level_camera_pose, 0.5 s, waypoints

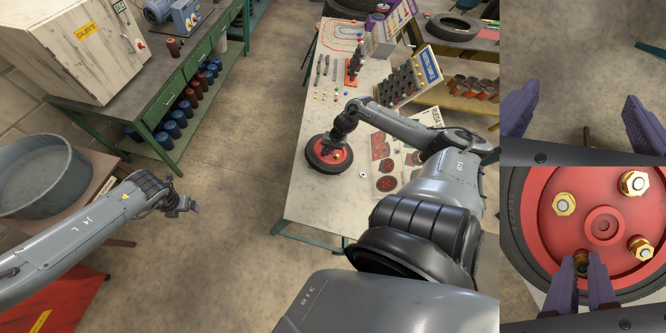R 389 723 473, 0 100 0, 93 0 -37, 16. L -257 658 160, 3 100 3, 100 -3 2, 94. Base. Camera 818, 0 88 47, 100 0 0
R597681368500600500593500463016 L436665290503600503600497502094 B500500500

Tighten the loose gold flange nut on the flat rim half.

R598681368500600500505500400000
